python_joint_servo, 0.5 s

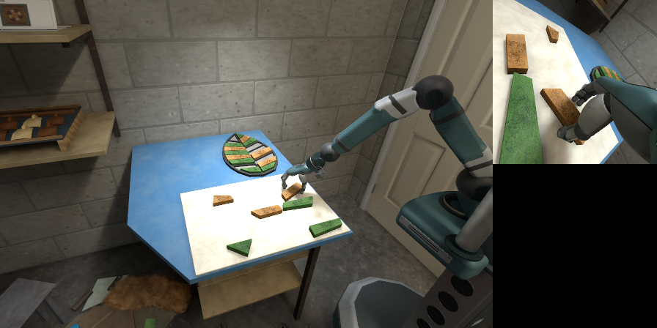R joints -47 35 109 -1 4, 444 432 33, -3 3 -100, 73 68 0, 61, tips 15 9 124, 21 85 125, 4 85 125. Torso joints 567. Base. Camera -295 916 711, 79 -28 -54, -32 -95 2
arm.servo_j([-0.813, 0.612, 1.905, -0.022, 0.077])
arm.gripper.move(0.061)
arm.move_thumb(0.015, 0.009, 0.124)
arm.move_index(0.021, 0.085, 0.125)
arm.move_middle(0.004, 0.085, 0.125)
torso.move(0.567)
base.move(0.000, 0.000, 0.000)

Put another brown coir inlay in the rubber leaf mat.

arm.servo_j([-0.813, 0.613, 1.905, -0.027, 0.076])
arm.gripper.move(0.033)
arm.move_thumb(0.015, 0.024, 0.124)
arm.move_index(0.021, 0.069, 0.126)
arm.move_middle(0.004, 0.069, 0.126)
